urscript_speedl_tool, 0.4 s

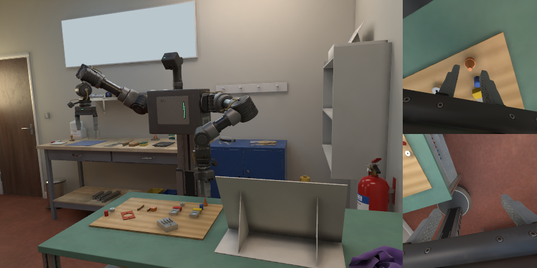R -636 167 1635, 0 100 0, -92 0 39, 110. L -2 485 1400, 1 100 0, 56 0 -83, 38. Base. Camera 557, -1 14 99, 100 4 0

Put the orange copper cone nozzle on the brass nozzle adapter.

speedl(in_tool([0.000, 0.000, 0.000, 0.00, 0.00, 0.00]), a=5) # right
rq_move(0) # right
speedl(in_tool([-0.002, 0.000, 0.078, 0.00, 0.00, 0.00]), a=5) # left
rq_move(168) # left
set_base([0.000, 0.000, 0.000])
